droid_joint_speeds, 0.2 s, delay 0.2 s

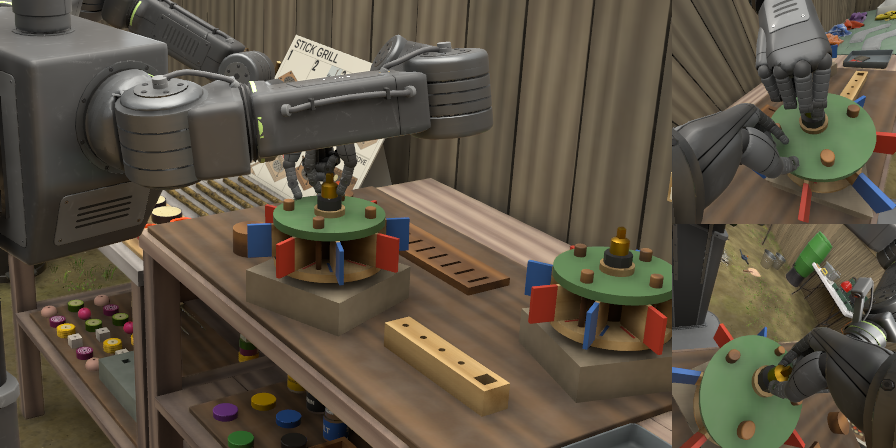R joints 98 32 -102 92 131 -66 -71, 459 -39 187, 0 -1 -100, -51 86 -1, 10, tips 12 22 104, 13 54 105, 6 37 61, -8 33 56, -18 33 50. L joints 105 39 -120 109 103 -23 26, 475 19 158, -28 -32 -91, -74 67 -1, 11, tips 12 -23 104, 12 -56 105, 5 -37 62, -8 -34 55, -18 -33 50. Torso joints 713. Base. Camera -557 -1137 705, 64 68 -36, 74 -68 3

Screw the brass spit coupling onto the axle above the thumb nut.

[0.94, -0.14, -1.10, 0.70, -1.32, 1.27, 2.92, 1.00, 0.000, 0.000, 0.000, 0.003, 0.001, 0.002, 0.000, 0.002, -0.012, 0.000, 0.000, -0.008, -0.002, 0.000, -0.008, -0.01, 0.00, 0.01, -0.01, 0.01, 0.00, -0.02, 0.84, 0.000, 0.000, 0.000, 0.000, 0.000, 0.000, 0.000, 0.000, 0.000, 0.000, 0.000, 0.000, 0.000, 0.000, 0.000, 0.001, 0.000, 0.000, 0.00]
